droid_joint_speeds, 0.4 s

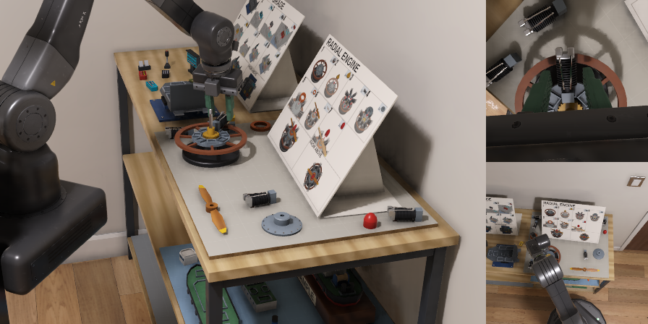R joints 19 43 87 7 39 154, 555 -218 97, 21 1 -98, 3 -100 -1, 38. Torso joints 463. Base. Camera -1057 -923 836, 83 33 -44, 38 -93 1

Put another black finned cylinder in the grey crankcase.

[0.16, -0.33, 0.06, -0.10, 0.34, 0.18, 0.66, -0.001, 0.000, 0.000, 0.000]
